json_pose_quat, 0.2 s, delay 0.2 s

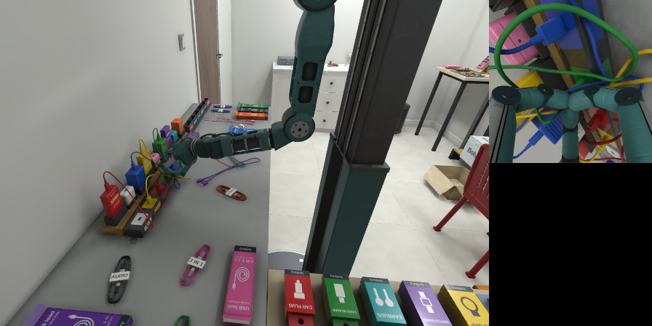R 524 -39 62, 74 9 -67, -44 81 -39, 0, tips 0 -9 136, 5 3 135, -9 5 137. Base. Camera 210 721 580, 3 -85 -53, -100 -4 1
{"arm": {"position": [0.524, -0.039, 0.062], "rotation": [0.399, -0.297, 0.863, -0.087], "gripper": 0.000, "thumb": [0.000, -0.009, 0.136], "index": [0.005, 0.003, 0.135], "middle": [-0.009, 0.005, 0.137]}, "base": [0.000, 0.000, 0.000]}

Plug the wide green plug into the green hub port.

{"arm": {"position": [0.524, -0.039, 0.060], "rotation": [0.389, -0.299, 0.867, -0.085], "thumb": [0.000, -0.014, 0.136], "index": [0.012, 0.007, 0.136], "middle": [-0.013, 0.007, 0.136]}}
